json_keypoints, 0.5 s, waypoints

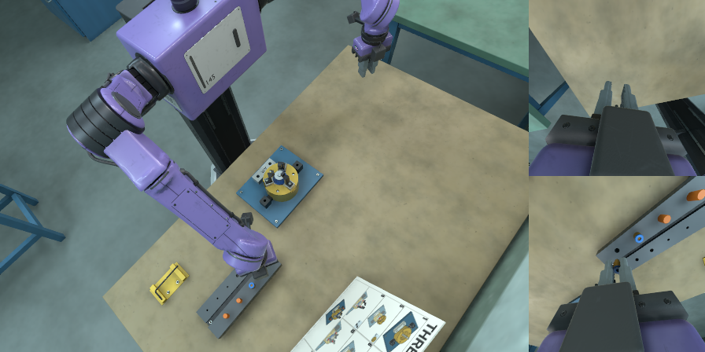R 533 -336 81, 0 0 -100, -47 -88 0, 14. L 401 309 131, 0 0 -100, -46 -89 0, 20. Base. Camera 715 -342 898, -38 22 -90, 74 66 -15
{"right": {"points": [532.7, -335.3, 201.2, 540.6, -320.9, 81.2, 524.8, -350.5, 81.3]}, "left": {"points": [401.5, 309.0, 251.1, 392.0, 291.1, 131.2, 410.4, 326.8, 131.1]}, "base": [0.0, 0.0, 0.000]}

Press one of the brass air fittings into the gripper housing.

{"right": {"points": [407.3, -216.0, 282.1, 407.7, -206.3, 162.1, 407.3, -226.5, 162.1]}, "left": {"points": [400.8, 309.3, 251.3, 391.5, 291.3, 131.3, 409.9, 327.0, 131.3]}, "base": [-0.1, 0.0, 0.000]}
